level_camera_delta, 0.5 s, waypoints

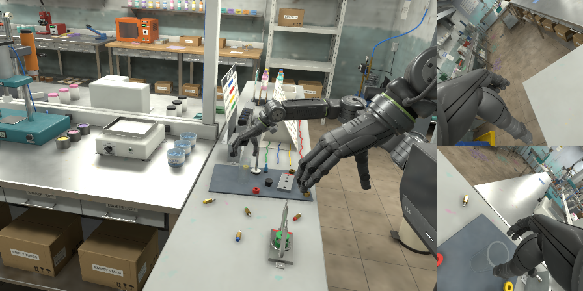R 134 583 1234, 0 100 0, -100 0 3, 57, tips 12 5 105, 20 75 105, 5 74 106, -8 34 55, -18 33 50. L 191 264 467, 0 100 0, 100 0 -3, 81, tips 13 10 103, 18 -89 104, 3 -90 105, -11 -90 102, -24 -88 86. Base. Camera 719, 2 41 91, 100 -5 0

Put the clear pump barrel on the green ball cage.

R501535500500499500501t500500500i500500500m500500500r500500499l500500500 L500500500 B500500500
